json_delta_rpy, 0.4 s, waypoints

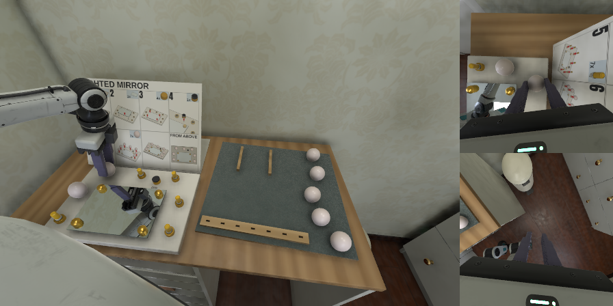R 356 -384 923, 0 0 -100, -35 -94 0, 27. L 344 580 880, -13 22 -97, 87 50 0, 44. Base. Head 26 44. Camera 144 36 1346, 65 31 -70, 44 -90 0

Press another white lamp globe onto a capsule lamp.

{"right": {"position": {"x": -0.2, "y": -0.4, "z": -0.5}}, "left": {"position": {"x": 0.3, "y": -0.8, "z": 2.0}, "grip": 0.45}, "head": {"pan": -0.1, "tilt": 0.0}}
